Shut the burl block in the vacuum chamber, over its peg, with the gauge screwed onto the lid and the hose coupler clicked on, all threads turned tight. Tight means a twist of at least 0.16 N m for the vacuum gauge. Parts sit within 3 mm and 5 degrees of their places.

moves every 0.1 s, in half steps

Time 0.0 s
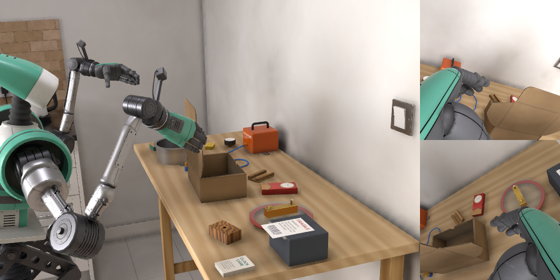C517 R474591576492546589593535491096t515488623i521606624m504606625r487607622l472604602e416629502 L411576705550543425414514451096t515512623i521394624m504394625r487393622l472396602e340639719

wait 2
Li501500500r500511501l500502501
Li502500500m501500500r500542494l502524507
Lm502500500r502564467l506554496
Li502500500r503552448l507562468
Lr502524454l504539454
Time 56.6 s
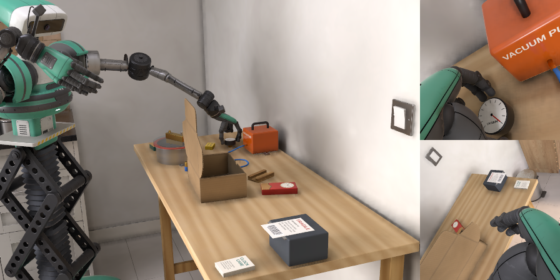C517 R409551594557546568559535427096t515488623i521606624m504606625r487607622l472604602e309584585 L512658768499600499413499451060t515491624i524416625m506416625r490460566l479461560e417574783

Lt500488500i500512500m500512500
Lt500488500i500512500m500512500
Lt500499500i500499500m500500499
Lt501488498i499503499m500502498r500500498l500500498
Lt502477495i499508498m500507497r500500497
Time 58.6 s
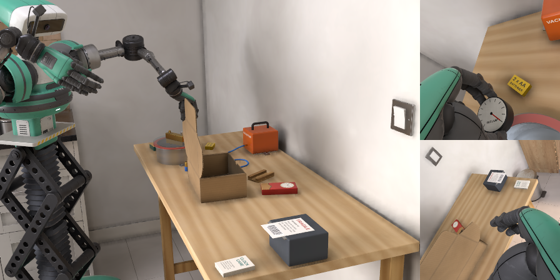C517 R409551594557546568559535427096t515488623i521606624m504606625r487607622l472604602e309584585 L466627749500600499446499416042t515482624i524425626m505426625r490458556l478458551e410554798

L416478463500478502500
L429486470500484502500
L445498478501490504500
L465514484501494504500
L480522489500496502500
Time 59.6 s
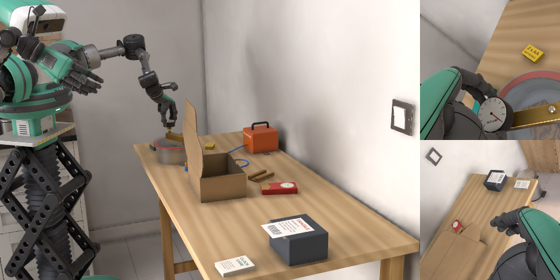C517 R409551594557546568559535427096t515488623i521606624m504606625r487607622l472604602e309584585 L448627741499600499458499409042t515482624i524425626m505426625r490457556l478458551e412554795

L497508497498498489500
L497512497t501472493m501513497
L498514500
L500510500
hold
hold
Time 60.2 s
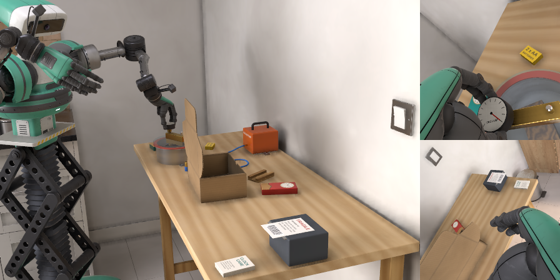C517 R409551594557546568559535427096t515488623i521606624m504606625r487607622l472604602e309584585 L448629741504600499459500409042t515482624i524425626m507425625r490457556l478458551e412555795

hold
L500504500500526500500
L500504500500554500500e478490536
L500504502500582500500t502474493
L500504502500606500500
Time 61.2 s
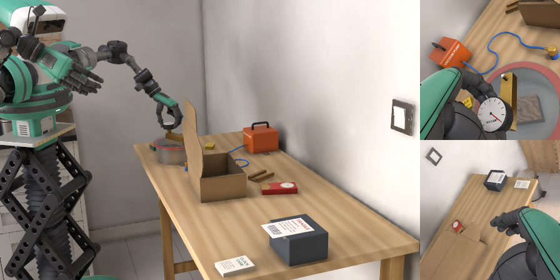C517 R409551594557546568559535427096t515488623i521606624m504606625r487607622l472604602e309584585 L449629741499600496405501533042t515482624i524425626m507425625r490457556l478458551e386562824

L496504501498584500500
L498504502498580500500
L500504502500576500500
L500504502500574500500
L500504502500574502500
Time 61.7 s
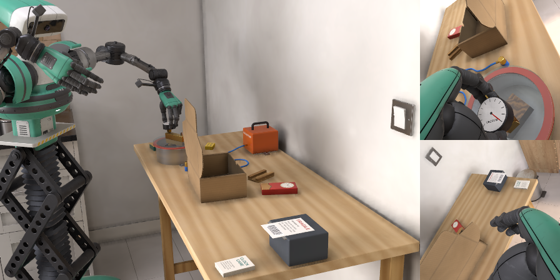C517 R409551594557546568559535427096t515488623i521606624m504606625r487607622l472604602e309584584 L449629741497600496450502587042t515481624i524424626m507425625r490457556l478458551e384563825

L500504502500578502500
Re502500500 L500504502500588500500e548508467
L500504502498598500500
L500504500500608502500
L500504500500614502500
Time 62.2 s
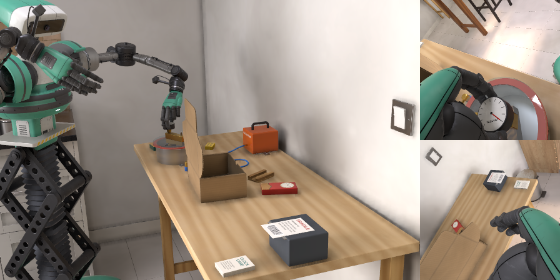C517 R409551594557546568559535427096t515488623i521606624m504606625r487607622l472604602e309584585 L449629741496600499526502597042t516481624i524424626m507425625r490457556l478458551e398564815

L500504500500618502500e576502414
L500504500500620500500
L500504500502620500500e559492406
L500504502502616500500t502480496i498513498m500510498
L500504502502596500500t501492499i499505499m500504499e533490433
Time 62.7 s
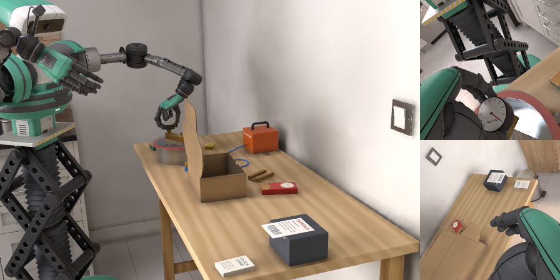C517 R409551594557546568559535427096t515488623i521606624m504606625r487607622l472604602e309584585 L448629740497600502598503522042t516482624i524424626m507425625r490457556l478458551e414563793

L500504502502572500500t500501500i500499500m500499500
L502502502502540500500i500499500
Lt499501500i500498500m500498500
L502502502500504500500t500502500i500498500m500498500
Lt500506500i500495500m500495500r500501501l500500501
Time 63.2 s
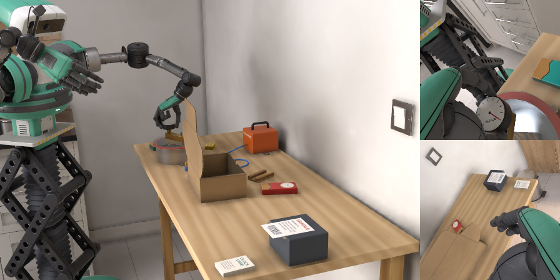C517 R409551594557546568559535427096t515488623i521606624m504606625r487607622l472604602e309584585 L448630740498600503599502488048t516484624i524421626m506422625r490457556l478458551e416562787

Lt500507500i500493500m500492500r500502504l500502504
Li500496500r500501503l500501503
Lm500497500r500502506l501502505
L500498500500486500500m500501500r500500504l501500503
L500498502498464500500r500500504l500500503
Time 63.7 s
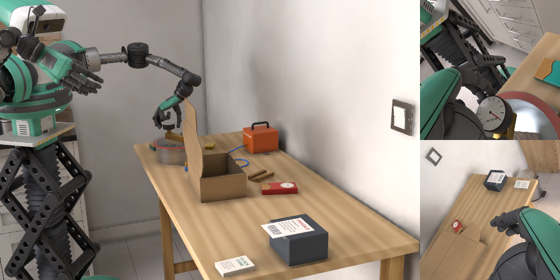C517 R409551594557546568559535427096t515488623i521606624m504606625r487607622l472604602e309584585 L448629740498600503600502496060t515491624i524416626m506416625r490459562l478460556e416562787

L497500503497434497500r500500503l500500502e480500547
L498500502497406497500r500500502
L498498502497390497500r500500502l501500501
L498496502495384497500r500500502l501500501e437500595
L498496502497382497500r500501501
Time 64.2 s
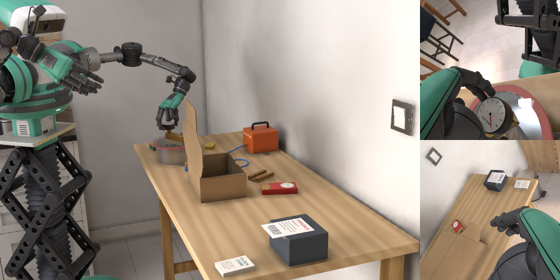C517 R409551594557546568559535427096t515488623i521606624m504606625r487607622l472604602e309584585 L448629741499600500563501577060t516491624i524416626m506416626r490459566l479460559e406563805

L498498502498382498500r500501501
L498500500498388498500l500501501
L498498500498396500500e430498559
L500498500498402500500
L500498498498410498500
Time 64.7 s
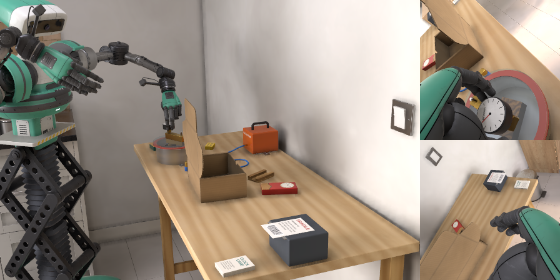C517 R409551594557546568559535427096t515488623i521606624m504606625r487607622l472604602e309584585 L448629741499600500470500595060t516491624i524416626m506416626r490460566l479461560e388563822

L498498498498418498500
L498498500498422500500
L498500500500422502500
L500500500500420500500
L502500498500416498500
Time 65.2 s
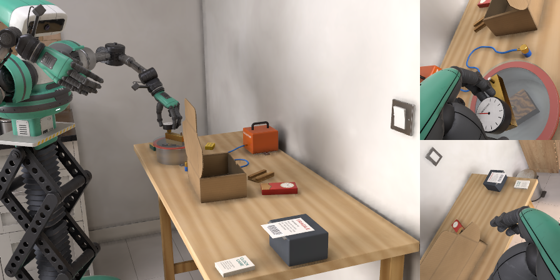C517 R409551594557546568559535427096t515488623i521606624m504606625r487607622l472604602e309584585 L448629741499600500418499557060t516491624i524416626m506416626r490460566l479461560e383564826

L502500498500406498500
L502500500500396500500
L502498500500388500500
L502498500502384500500e591488419
L502500498502382500500e590482407
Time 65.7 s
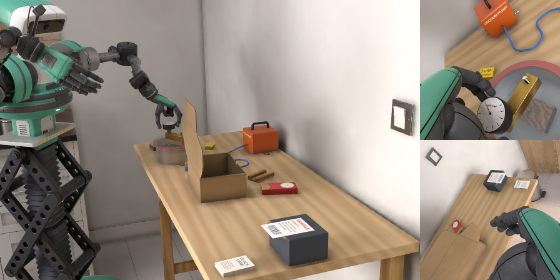C517 R409551594557546568559535427096t515488623i521606624m504606625r487607622l472604602e309584585 L448629741500600498411499454060t516491624i524416626m506416626r490460566l479461560e400563813

L502500500502386500500t499497500i500502500m500503500
L498498500502408502500t499491500i500508500m500509500
L496500499502434502500t500488500i500511500m500512500e531502449
L498500500502464502500t500489500i500512500m500512500
Lt500501500i500501500m500501500
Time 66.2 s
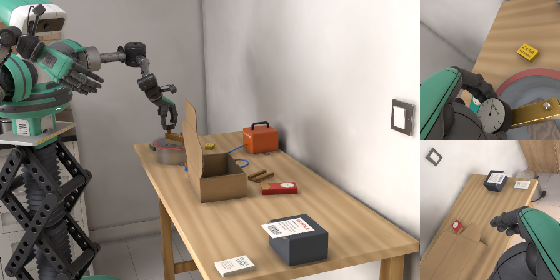C517 R409551594557546568559535427096t515488623i521606624m504606625r487607622l472604602e309584585 L448629741500600499455499411044t514483625i524425626m507424627r490460566l479461560e412562797

L498500500502498500500t501492499i499504499m500505498r500500498l500499499
L498500500t502481496i498507498m499509496r500500497l501500497
Lt502474494i498512497m499513495
L498500500500504502500t502476494r500500497l501499497
L500500500500524500500t502474494i499514497m500515496r500500497l501499497
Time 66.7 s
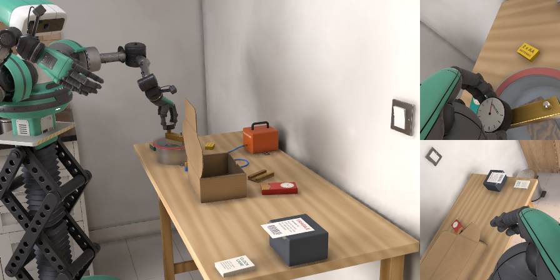C517 R409551594557546568559535427096t515488623i521606624m504606625r487607622l472604602e309584585 L448629741499600499455499411042t515481624i524424625m506424625r490460563l479461557e412562797

L500498500500550500500t502475494
L500500502500580500500r500500497l500500498
L500500500500604500500l500500498
L498500500500614500500
L498500500498616500500m500514496r500499497l500499498
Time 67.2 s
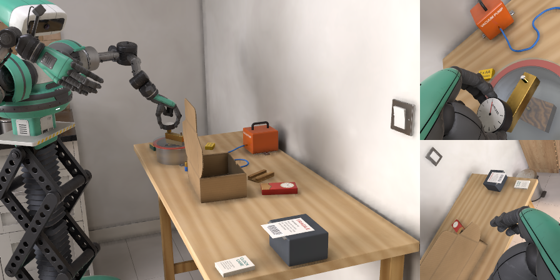C517 R409551594557546568559535427096t515488623i521606624m504606625r487607622l472604602e309584585 L448629741499600500402499478042t515482624i524425625m506425625r490460559l479460553e400562813

L498500500498612500500
L498500500500608500500
L498500500500598500500
L498500500498588500500r499499499l500499499
L498500500498582500500
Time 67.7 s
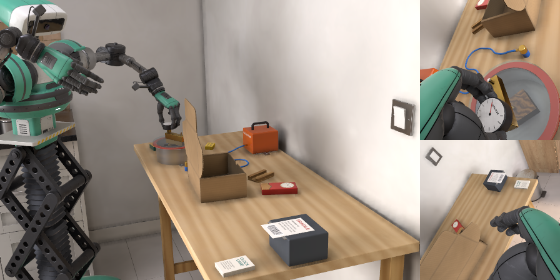C517 R409551594557546568559535427096t515488623i521606624m504606625r487607622l472604602e309584585 L448629741500600500424500565042t515482624i524425625m506425625r490459557l478459551e383565825

L498500500498580500500
L498500500500578500500r500498499
L498500500500578500500e528492486
L500500502500586500500
L500500502500594500500
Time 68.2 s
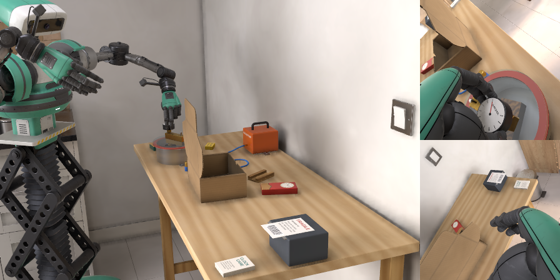C517 R409551594557546568559535427096t515488623i521606624m504606625r487607622l472604602e309584585 L448629741500600500490500600042t515482624i524425625m506425625r490457556l478458551e388563822

L500500502500602500500e564494452
L500500502500610500500
L500500502500616500500
L500500500500616500500e568498421
L500500500500616500500
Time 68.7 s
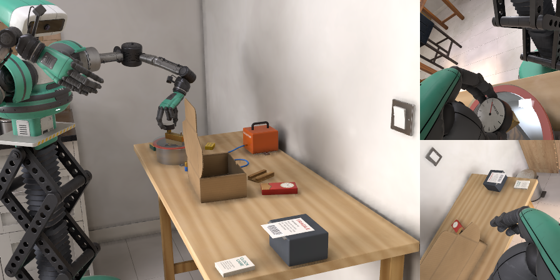C517 R409551594557546568559535427096t515488623i521606624m504606625r487607622l472604602e309584585 L448629741500600498581501559042t515482624i524425625m506425625r490457556l478458551e406563805

L500500500502618500500e553496415
L500500500502604500500t501487498i499507499m500507498
L500500500502580500500t499500500i500501500m500501500
L498500502500552498500t500501500i500499500m500499500
Lt499501500i500498500m500498500
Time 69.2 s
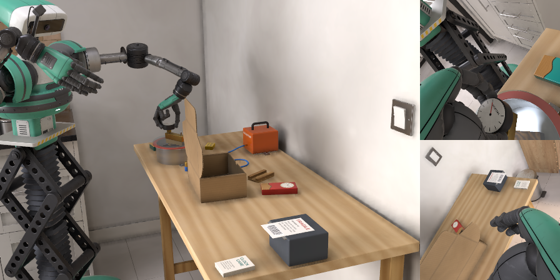C517 R409551594557546568559535427096t515488623i521606624m504606625r487607622l472604602e309584585 L448629741499600498599500489046t515484625i524424625m506424626r490457556l478458551e415563790

L500500500502506500500t500501500i500498500m500498500
Lt500502500i500497500m500497500
L500500500t500507500i500493500m500493500r500502504l500501503
Lt500506500r500501504
Li499496500r500502507l501502506
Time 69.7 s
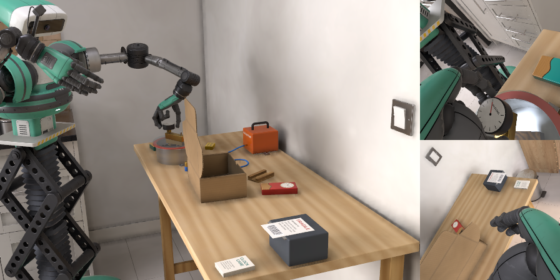C517 R409551594557546568559535427096t515488623i521606624m504606625r487607622l472604602e309584585 L448629741499600499599501488059t515490625i524417625m506417626r490458559l478459554e415563789

L500500502500494500500t500501500l500501503e497492503
L500500500500472500500r500500504l500500503
L500498500498446500500r500500502l500500502
L500500500498418498500r500500502
L500500502500396498500e463500568
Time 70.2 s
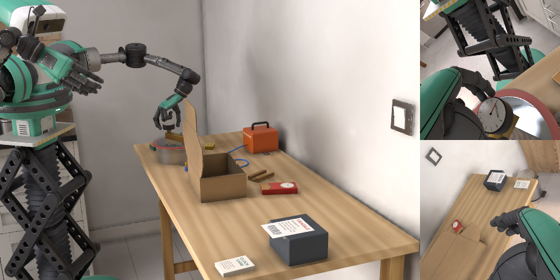C517 R409551594557546568559535427096t515488623i521606624m504606625r487607622l472604602e309584585 L448630740500600499594500535060t515491625i523416625m506416626r490459565l478460558e412563796

L500498502500386500500r500500502l501500501
L498498502498384500500r500501501
L498498500498382500500e427500584
L500498500498384500500l500501501
L500498500498390500500
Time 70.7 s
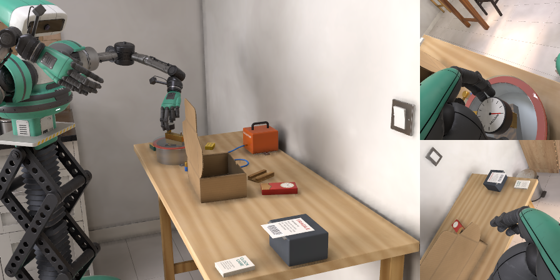C517 R409551594557546568559535427096t515488623i521606624m504606625r487607622l472604602e309584585 L448629741500600501523500597060t515491625i523416625m506416626r490460566l479460559e396563816

L498498500498396500500
L498498498498406498500
L500498498498416498500
L500498500498420498500
L498500500500420500500
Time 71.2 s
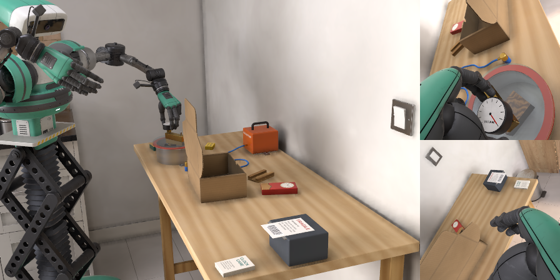C517 R409551594557546568559535427096t515488623i521606624m504606625r487607622l472604602e309584585 L448629741500600500441500581060t515491625i523416625m506416626r490460566l479461560e383564825

L498500500500420500500
L502498498500418500500
L502498498500408500500
L502500500500398500500
L502500500500390498500e575490447
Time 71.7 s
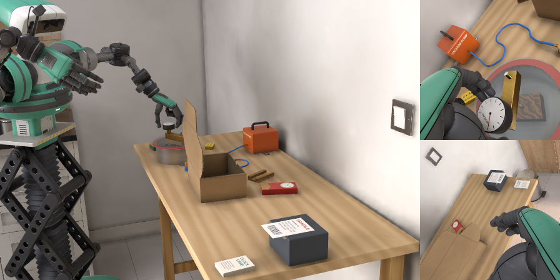C517 R409551594557546568559535427096t515488623i521606624m504606625r487607622l472604602e309584585 L448629741499600499400499501060t515491625i523416625m506416626r490460566l479461560e389564822

L502500500502386500500
L502500500502384500500e588484413
L500502498502384500500t500499500i500502500m500502500
L500498500504402501500t500493500i500507500m500508500e557500424
L498500500502428502500t500489500i500512500m500512500
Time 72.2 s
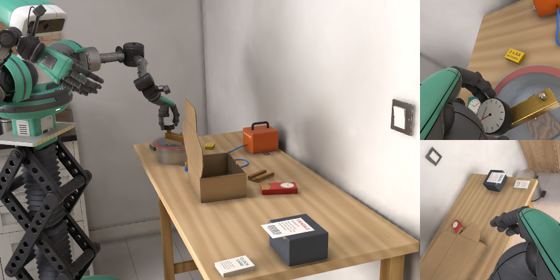C517 R409551594557546568559535427096t515488623i521606624m504606625r487607622l472604602e309584585 L448629741500600498438499422056t515489625i523419625m506418626r490460566l479461560e409563802

L498500500502458502500t500489500i500512500m500512500
L498502502502484502500t500489500i500505500m500502500
Lt500494499i499502499m500504498l500500499
Lt501484497i499507499m500508497r500500498l501500498
Lt502475493i498512497m499514495r500500497l501500497
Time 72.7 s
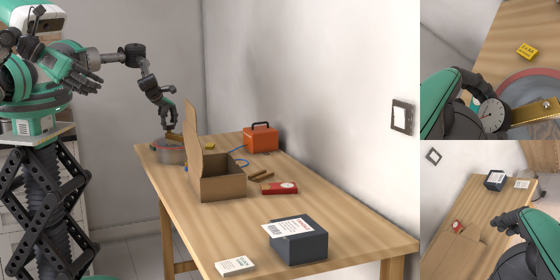C517 R409551594557546568559535427096t515488623i521606624m504606625r487607622l472604602e309584585 L448629741499600499454499411043t515482625i524424625m507424625r490460565l479461558e411563798

L498500500500520500500t502476494r500500497
L498500502500544500500t502474494i498515497m499516496r500500497l501500497e484486525
L498500502500574500500t501475494i499515497r500500497
L498500500500600500500t500475494r500500497l501499498
L498500500500614500500r500500497l500500498
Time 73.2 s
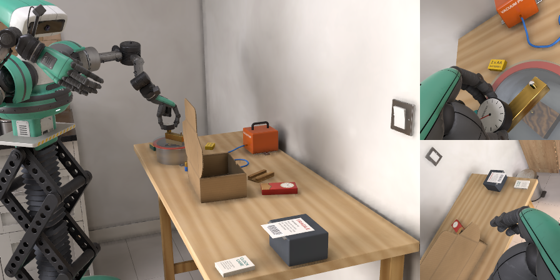C517 R409551594557546568559535427096t515488623i521606624m504606625r487607622l472604602e309584585 L448629741499600499411499455042t517482624i524425625m506425626r490461560l479461555e404562808

L498500500500618500500
L496500499500614500500t499474493r500499497l500500498
L496500499498610500500e425506555
L496500499498600500500
L498500500498590500500r499499499l500499499
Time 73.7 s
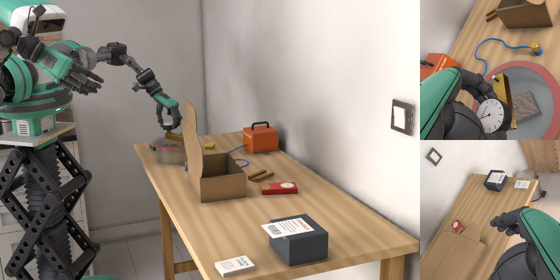C517 R409551594557546568559535427096t515488623i521606624m504606625r487607622l472604602e309584585 L448629741499600501414499551042t515482624i524425625m506425626r491460557l479460552e385564824

L498500502498582500500
L498500502498580500500
L500500502500580500500t502474494r500498499l500499499
L500500502500580500500
L500500502500586500500
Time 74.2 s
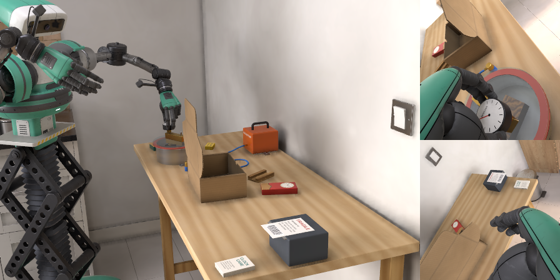C517 R409551594557546568559535427096t515488623i521606624m504606625r487607622l472604602e309584585 L448629741500600500464500593042t514482624i524426625m506425626r490458556l478459551e385564824

L500500502500594500500e552490466
L500500502500600500500
L500500502502608500500
L500500500502614500500
L500500500500616500500e573496418
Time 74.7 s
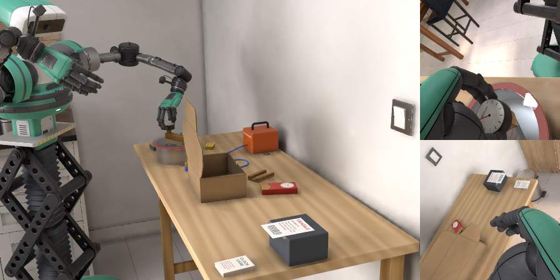C517 R409551594557546568559535427096t515488623i521606624m504606625r487607622l472604602e309584585 L448629741500600499565501576042t515483624i524426625m506425626r490457556l478459551e402563811

L500500500500616500500
L500500500502618498500
L500500500502606498500t501485498i499507499m500508498e540496431
L500500500502582500500t500498500i500501500m500501500
L500500500502554500500t499500500i500499500m500499500
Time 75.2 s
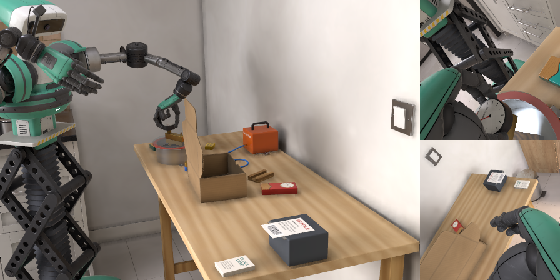C517 R409551594557546568559535427096t515488623i521606624m504606625r487607622l472604602e309584585 L447630741499600498600501495044t516485625i524426625m506425626r490457556l478459551e414562792

L500500500502526498500t499501500i500498500m500498500
Lt499501500i500498500m500497500
Lt499502500i500497500m500497500
Lt499506499i500492500m500492500r500502502l500501502
Lr500502506l500502505
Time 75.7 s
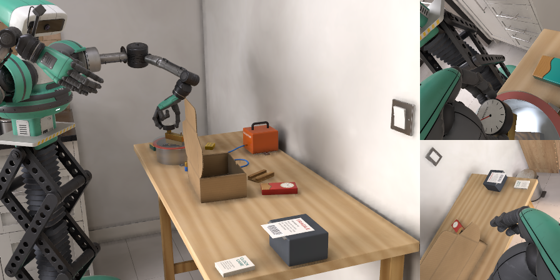C517 R409551594557546568559535427096t515488623i521606624m504606625r487607622l472604602e309584585 L447630741499600499599500489052t516488625i524421625m506421626r490458556l478459551e415562790

Lt499503499r500500505l500501504
L500500500500496500500r500501503
L502500500500476500500t500499500r500500502l501500502
L502500500500450500500r500500502
L500500500500420500500m501500499r500500502e478498544
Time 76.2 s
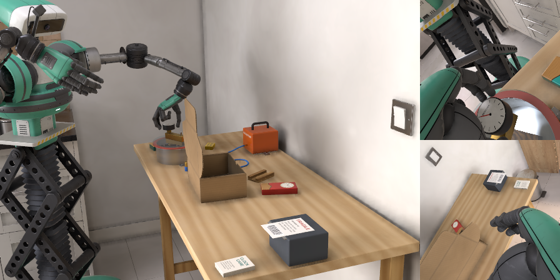C517 R409551594557546568559535427096t515488623i521606624m504606625r487607622l472604602e309584585 L448630740500600499599501515059t515490624i524416625m506416626r490459563l479460556e414563793

L500500502498398500500r500500502l500500502
L502498502498388500500r500500502
L500498500498384500500r500500502l500500502e439500583
L500500500498384500500
L498498500498386500500
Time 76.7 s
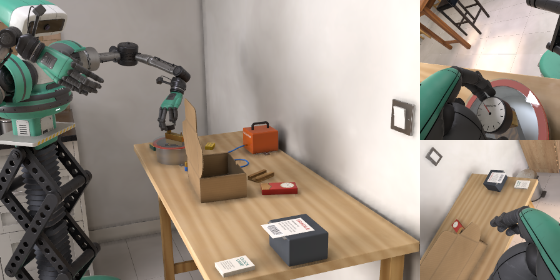C517 R409551594557546568559535427096t515488623i521606624m504606625r487607622l472604602e309584585 L448630741500600500536500593059t515490624i524416625m507416625r490459565l478461559e401563812

L498498500498390500500r500500501l500500501
L498498500498396500500
L500498500498406498500
L500498498498416498500
L498500498498420500500
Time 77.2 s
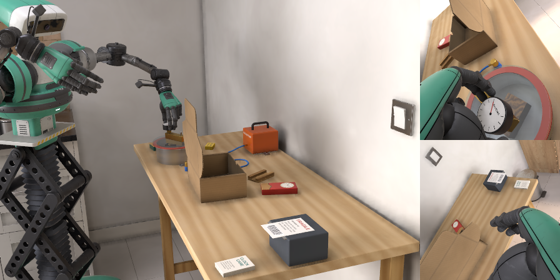C517 R409551594557546568559535427096t515488623i521606624m504606625r487607622l472604602e309584585 L448629741500600500450500587059t515490624i524416625m507416625r490459566l478461560e385564824

L498500498500420500500
L498500500500420500500
L500498500500418500500e513494495
L502500500500410500500
L504498499500400500500
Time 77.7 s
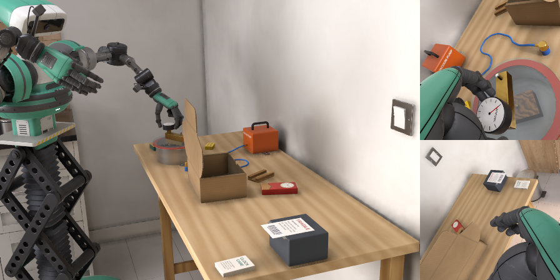C517 R409551594557546568559535427096t515488623i521606624m504606625r487607622l472604602e309584585 L448630741499600499403499525059t515490624i524416625m507416625r490459566l478461560e386564824

L502500498500392500500
L502500498502388500500
L500500500502384500500e588494413
L500500500502384500500t500498500i500501500m500501500e579492411
L500498500504402501500t500492500i500507500m500506500
